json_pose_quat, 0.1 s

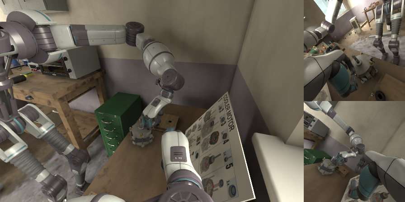R 772 -64 169, -9 56 -82, -14 81 57, 19, tips 24 31 133, 25 86 135, 8 54 93. L 648 139 75, -1 0 -100, 50 86 0, 0, tips 24 -45 133, 28 -70 136, 9 -55 79. Base. Camera 811 -359 535, -27 82 -51, 96 28 -4
{"right": {"position": [0.772, -0.064, 0.169], "rotation": [0.024, 0.081, -0.951, -0.297], "gripper": 0.019, "thumb": [0.024, 0.031, 0.133], "index": [0.025, 0.086, 0.135], "middle": [0.008, 0.054, 0.093]}, "left": {"position": [0.648, 0.139, 0.075], "rotation": [0.005, -0.260, -0.966, 0.000], "gripper": 0.000, "thumb": [0.024, -0.045, 0.133], "index": [0.028, -0.070, 0.136], "middle": [0.009, -0.055, 0.079]}, "base": [0.000, 0.000, 0.000]}

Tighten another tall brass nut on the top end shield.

{"right": {"position": [0.771, -0.064, 0.169], "thumb": [0.024, 0.030, 0.133], "middle": [0.008, 0.055, 0.093]}, "left": {"position": [0.646, 0.141, 0.075], "rotation": [0.005, -0.066, -0.998, 0.000], "gripper": 0.001, "thumb": [0.024, -0.042, 0.133], "index": [0.027, -0.073, 0.136], "middle": [0.009, -0.056, 0.080]}, "base": [0.000, 0.000, -0.001]}
